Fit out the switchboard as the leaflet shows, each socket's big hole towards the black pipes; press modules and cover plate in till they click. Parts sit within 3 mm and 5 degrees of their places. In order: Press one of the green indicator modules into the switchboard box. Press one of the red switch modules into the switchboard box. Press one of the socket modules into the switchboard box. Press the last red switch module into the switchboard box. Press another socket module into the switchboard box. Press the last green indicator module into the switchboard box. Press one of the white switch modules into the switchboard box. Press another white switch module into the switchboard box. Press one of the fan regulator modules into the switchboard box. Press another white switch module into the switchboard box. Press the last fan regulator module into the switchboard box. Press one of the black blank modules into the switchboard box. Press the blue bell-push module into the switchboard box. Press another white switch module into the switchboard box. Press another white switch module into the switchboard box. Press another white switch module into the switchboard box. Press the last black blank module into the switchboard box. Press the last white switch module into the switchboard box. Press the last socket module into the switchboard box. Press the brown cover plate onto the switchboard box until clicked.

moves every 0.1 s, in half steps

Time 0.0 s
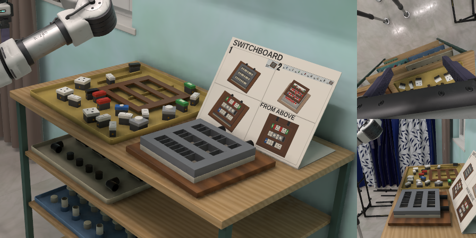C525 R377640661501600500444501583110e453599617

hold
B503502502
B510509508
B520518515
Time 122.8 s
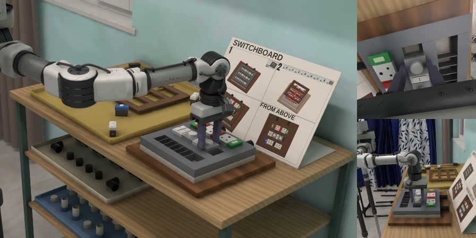C525 R530691620501600500423500436043e447637586

hold
R499512501
R499502501
R499500501
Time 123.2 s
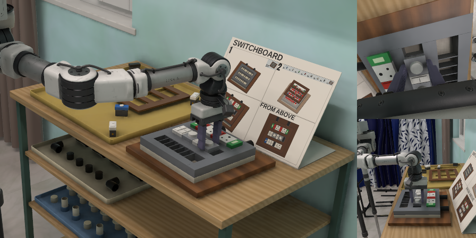C525 R530691620500600500423500436043e447637586

hold
hold
R500500503500500500514
hold
hold
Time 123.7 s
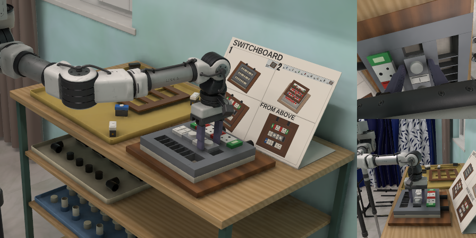C525 R530691621500600500423500436057e447637586

hold
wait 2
R500494500
R500484500
R497474503e497482497
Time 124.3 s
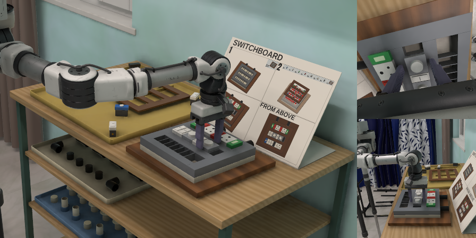C525 R530689621500600500423500436057e447637586

R490466509e499474496
R478466526
R458474549500502500500
R443482568
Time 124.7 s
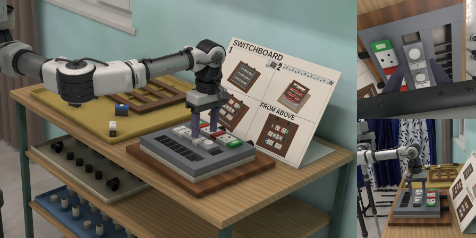C525 R525683626500600500423500437057e446633585

R433490580500502500500e491502490
R427496586501504501500e493498493
R425500587501504501500
R425502587500504500500
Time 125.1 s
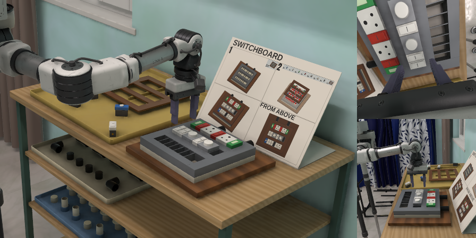C525 R510682644501600500421500438057e444633583

R425500590500504500500
R425500590e515498516
R427500589500502503500
R427500589500504503500
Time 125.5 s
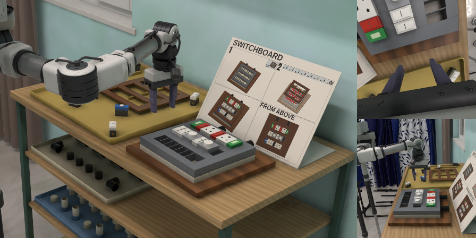C525 R494682662501600500420500440057e447634586

R427498589
R424500589501504501500e529498541
R424500589e532492547
R424500589500504500500
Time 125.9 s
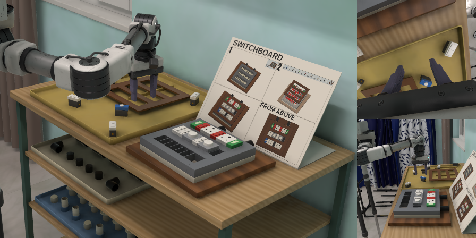C525 R479682681500600500418500443057e454633595

R425502587500504500500
R427498589
R427500589501502501500e535492577
R424500589501504501500
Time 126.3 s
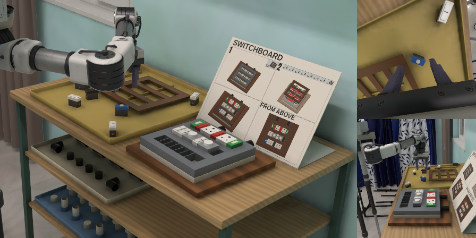C525 R463682699500600500417500444057e461633610

R424500589500504500500
R424502589500504500500
R425502587e520494599
R427506586501504501500e514496601
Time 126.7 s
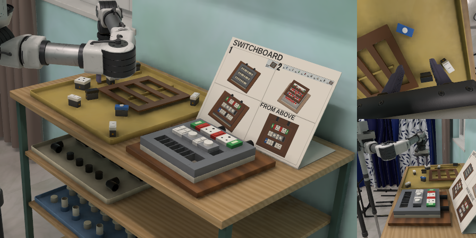C525 R447682718500600499415500447057e467632631

R428514584e508502604
R437528574e503508589
R454542553500502500500
R473544530
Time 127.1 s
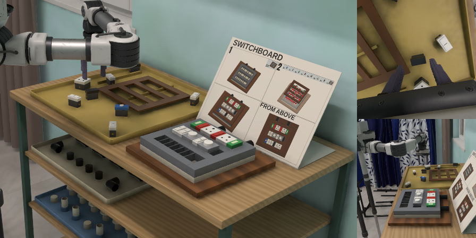C525 R435687733500600499414500449057e468633649

R490536512
R497522503
hold
hold
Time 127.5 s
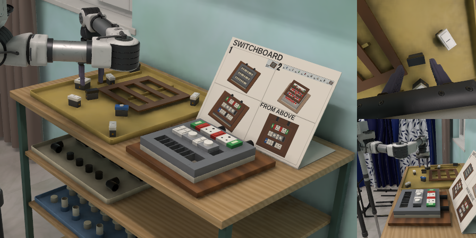C525 R433693734500600500414500449057e467636651

R500500500500502500500
hold
hold
R500506500
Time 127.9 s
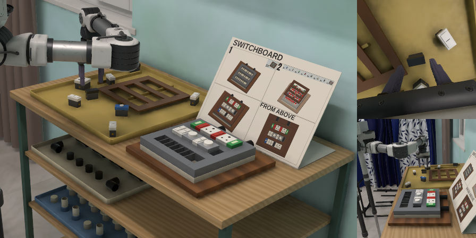C525 R433693734500600500414500450057e467636651

R500514500
R501528501
R503536500
R501532499
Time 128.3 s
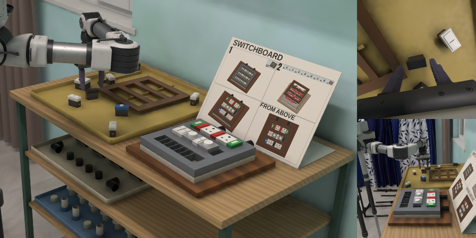C525 R433698734500600500414500450057e467639651

R500520500
R500510500
hold
hold
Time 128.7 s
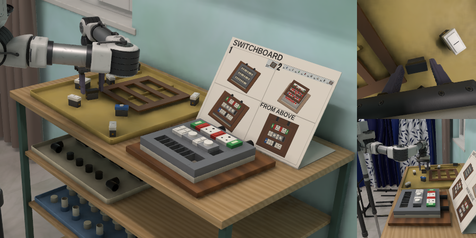C525 R433701734500600500414500450057e467640651

R500500500500500500460
R500500500500500500460
R500500500500500500460
hold
R500500500500500500460
R500500500500500500490
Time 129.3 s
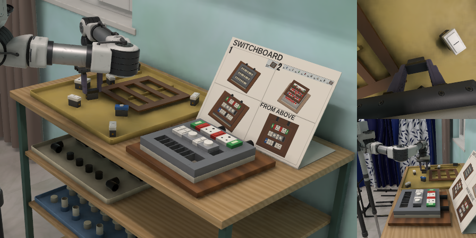C525 R433701734500600500414500450043e467640651

R500498500500500500490
R500490500500500500490
R500478500
R500458500
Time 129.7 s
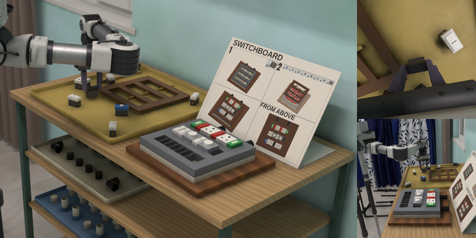C525 R433698734500600500414500450043e467639651

R500440500e503466497
R505426493e503456492
R513422485500498500500
R528434466
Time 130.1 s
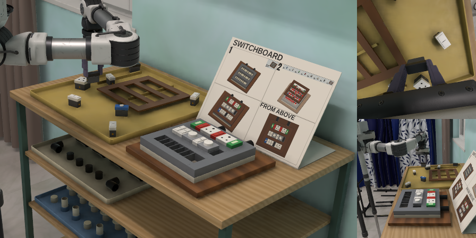C525 R435682732500600500414500449043e468632649

R545448448500498500500
R558468430500498500500e498490412
R569484421500496500500e493496398
R572496416e486500399
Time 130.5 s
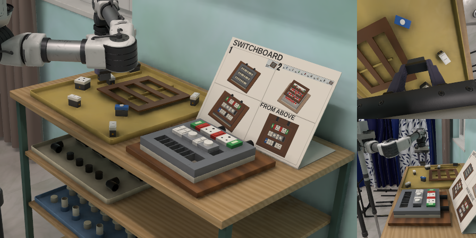C525 R448677717500600500415500447043e467629633

R573500414500496500500e481508399
R572500416e476508405
R573498417500498500500
R572502416497498500500
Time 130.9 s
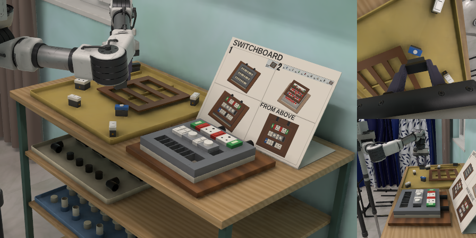C525 R463677700500600501416500445043e462631612

R572500416499496499500
R572500416e466502431
R572500416500496500500e465500435
R572500416e466498442
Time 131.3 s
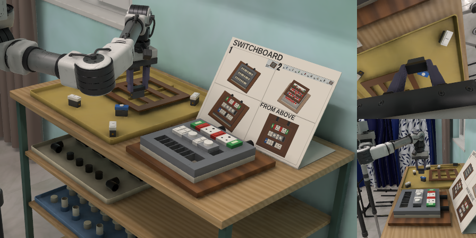C525 R478677682500600500418500443043e455633598

R572500416500498500500
R572500416499498499500
R572500416499496499500
R572502416e477496469
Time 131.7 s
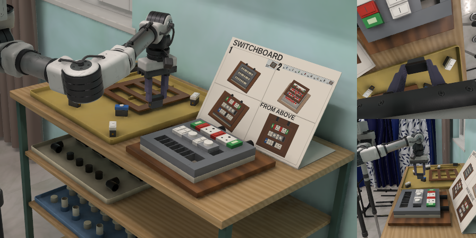C525 R493676664500600500419500441043e449634588

R570502417500496500500e479492474
R570500417
R572498416500498500500
R570502417500498500500
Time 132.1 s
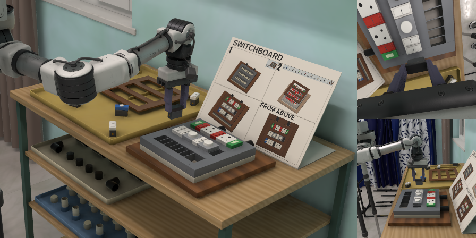C525 R508676646499600500420500440043e445633584

R570502417499496499500e497490494
R570502417499496499500
R570500417
R570502420500498500500
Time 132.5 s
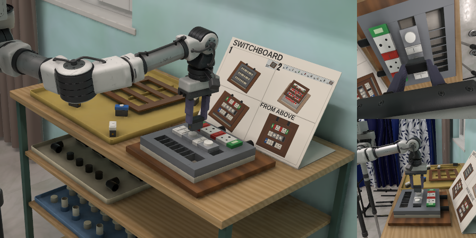C525 R523677629499600500422499438043e446632584

R569504421499496499500e516492518
R560508432e516492518
R548510446500498497500
R531514466
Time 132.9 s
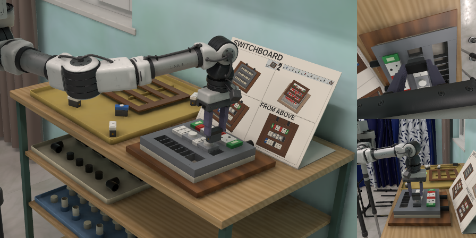C525 R534678615500600500423500436043e449631588

R518512481
R507508493
hold
hold
hold
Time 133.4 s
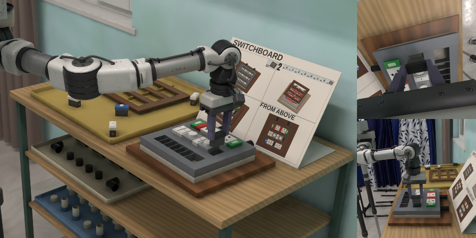C525 R536680614500600500423500436043e449632589

R501506501
R501514501
R500522500
R500524500
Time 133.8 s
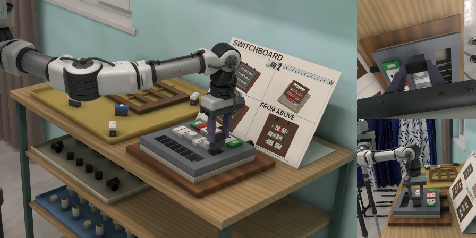C525 R536682614500600500423500436043e450634589

R500528500
R500530500e503508500
R500532500
R500534500
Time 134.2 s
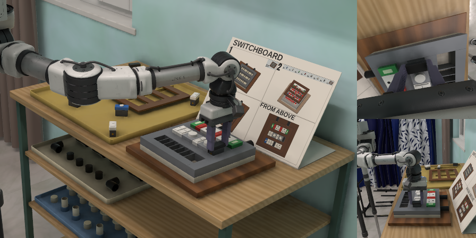C525 R536688614500600500423500436043e449636589

R500536500
R501536501
R501534501
R501522501
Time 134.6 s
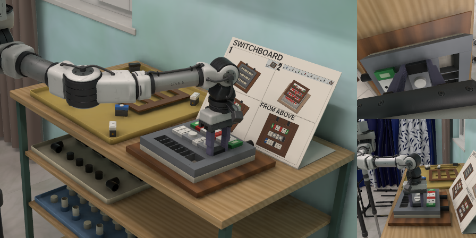C525 R536691614501600500423500436043e449638589

R501512501
R501502501
R500500500
hold
hold
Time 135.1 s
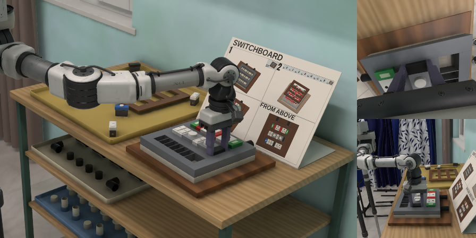C525 R536691614500600500423500436043e449638589

R501500501500500500514
hold
hold
hold
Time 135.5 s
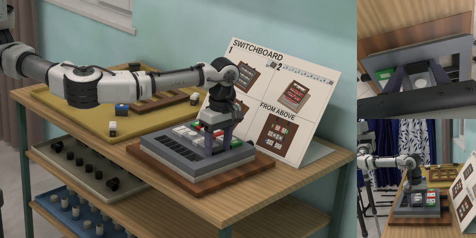C525 R536691614500600500423500436057e449638589

R500494500
R500486500
R497474503
R491462508
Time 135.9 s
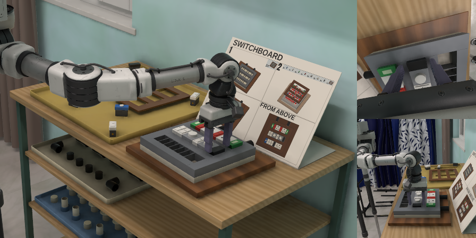C525 R536688614500600500423500436057e449637589

R479460522500504500500e492478488
R464468544500510500500e487482482
R448480561500514500500
R437492576501516501500
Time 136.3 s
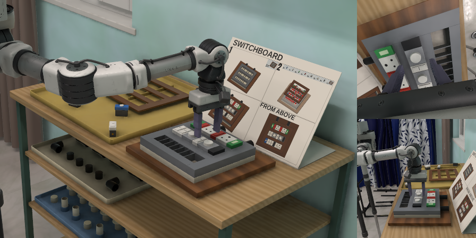C525 R527682624501600500418500442057e447634586

R433494580501518501500e487508485
R430498583499518501500e492502491
R430498583499518501500e497502497
R430502583501518501500e501508501
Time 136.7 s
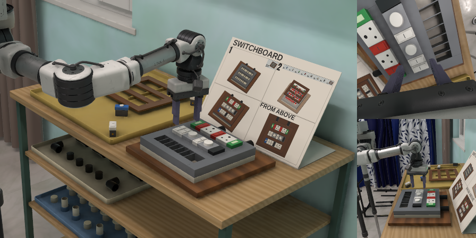C525 R512682642501600499412500453057e445635583

R431498585501520501500
R430500583501520501500
R431500585500518500500
R431500585500518500500e519504524
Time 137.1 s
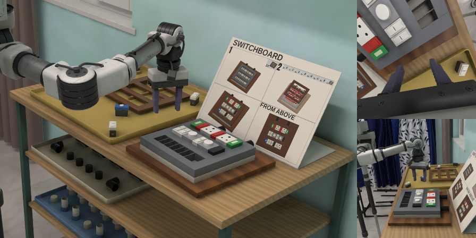C525 R498682659501600500406501466057e446637585

R430500586501518501500e521496526
R430500583501518501500
R430500583501518501500
R431498585501518501500
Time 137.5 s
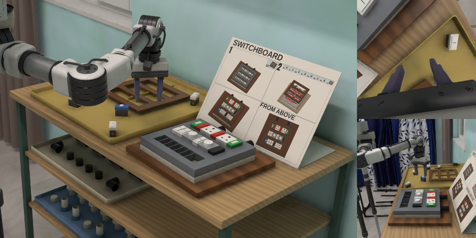C525 R483682677500600500402500479057e451637592

R428502584500518500500e532498550
R428504584499518501500e534494555
R433510580499518501500e533498557
R439518575501516501500e528510561
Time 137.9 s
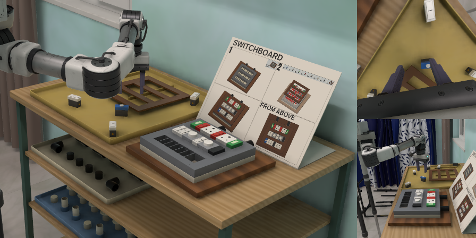C525 R468683694500600499400500492057e458637604

R452528560501514501500e521512546
R464540541500512500500e513520532
R481542523500510500500e506520519
R492532510500506500500e501518507
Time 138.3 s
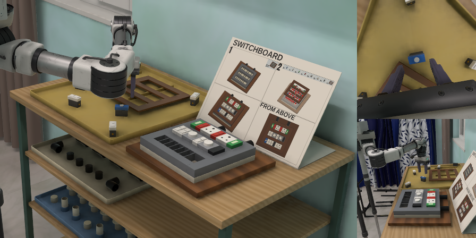C525 R462691702500600500400500500057e462640612

R499520501500504500500e499514499
R500508500e499506496
hold
hold
hold
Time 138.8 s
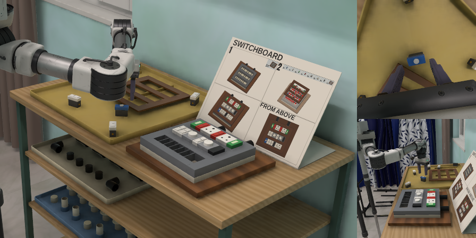C525 R462692702500600500400500501057e462642612

R500506500
R500516500
R500528500
R501536501
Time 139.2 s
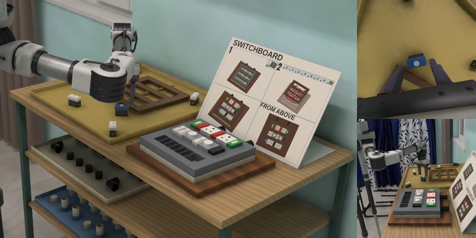C525 R462697702500600500400500501057e461643612

R500532500
R500522500
hold
R500504500
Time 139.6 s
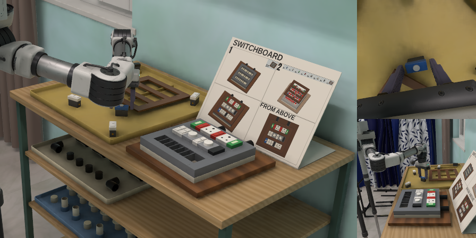C525 R462701702500600500400500501057e461646612

hold
R500500500500500500460
R500500500500500500460
R500500500500500500460
hold
R500500500500500500460
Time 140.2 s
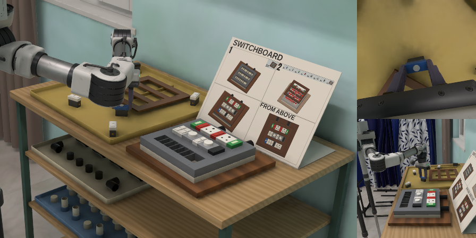C525 R462701702500600500400500501043e461646612

R500500500500500500490
R500494500500500500490
R500486500500500500490
R500470500
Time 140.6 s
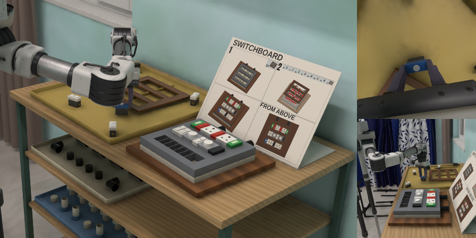C525 R462699702500600500400500501043e461646612

R500450500e504474499
R500436497e504464496
R502434496500496500500e503462494
R506440486500492500500
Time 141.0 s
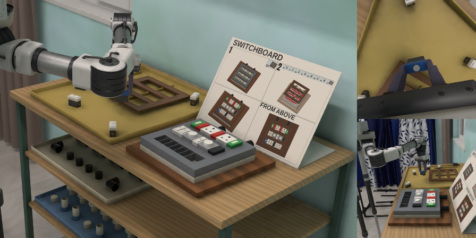C525 R462686701500600500400500499043e462639612

R514446474501488501500
R522456459501484501500
R529466446500482500500
R536478432500480500500
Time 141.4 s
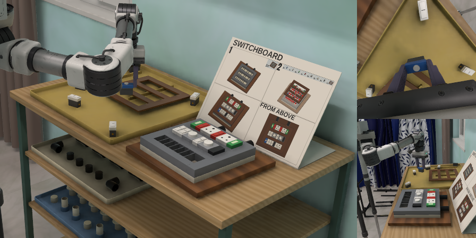C525 R467677692500600501401500487043e459636605

R540488420499478499500
R545496410500476500500
R550498406500474500500
R550500403499474499500e451458428
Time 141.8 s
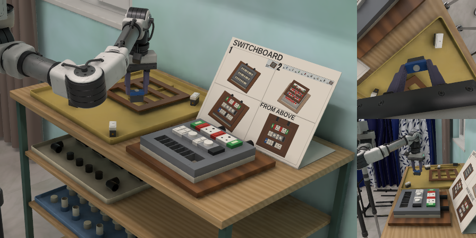C525 R477676673500600501405500470043e450638591

R550500403499474499500e449454435
R550500403499474499500e453480445
R548502405500474500500e455508454
R548502405500474500500e461504463
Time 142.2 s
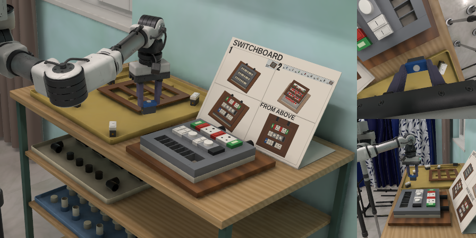C525 R487677653500600500412500453043e440633579

R548502405500474500500e463502466
R544506414499476499500
R537508428499480499500
R526510449500484500500
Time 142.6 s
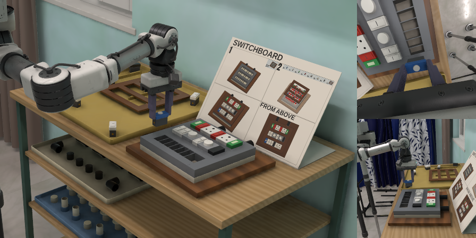C525 R496678636500600500421500439043e434634573

R516512470500490500500
R508510485
R503506494
hold
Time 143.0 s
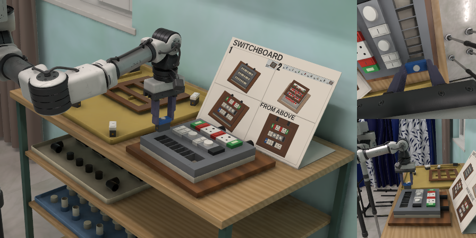C525 R497680633500600500423500437043e432636572

hold
hold
R497510503
R494520505
R496528504
